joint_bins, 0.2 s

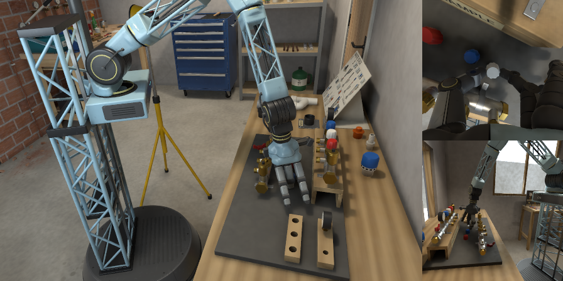R joints 8 54 -29 109 66 29 8, 632 -325 55, 15 -1 -99, -6 -100 0, 25, tips 0 -25 175, 30 117 163, 0 23 177, -30 117 163. Torso joints 584. Base. Camera 303 -1137 733, 8 86 -51, 99 -13 -7

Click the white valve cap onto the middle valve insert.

124 113 125 135 111 135 115 18 128 130 128 128 124 131 128 127 128 128 124 131 128 128 128 128
